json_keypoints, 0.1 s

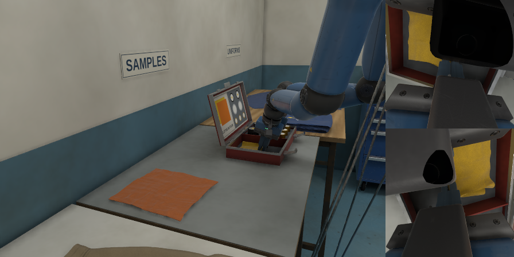R 435 -240 44, 22 28 -93, 95 15 27, 3. L 425 -176 42, 31 -20 -93, -95 -15 -28, 5. Base. Camera 0 891 457, 56 -78 -28, -82 -57 -3
{"right": {"points": [408.3, -274.2, 156.0, 424.3, -242.0, 41.0, 446.2, -238.6, 47.3]}, "left": {"points": [388.2, -152.6, 153.9, 413.0, -178.3, 38.7, 436.7, -174.6, 45.6]}, "base": [0.0, 0.0, 0.000]}

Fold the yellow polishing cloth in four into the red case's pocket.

{"right": {"points": [397.4, -275.6, 149.3, 416.6, -243.3, 34.9, 435.5, -240.3, 40.6]}, "left": {"points": [378.5, -153.7, 146.9, 403.9, -179.5, 31.7, 429.4, -175.5, 39.6]}, "base": [0.2, 0.2, 0.000]}
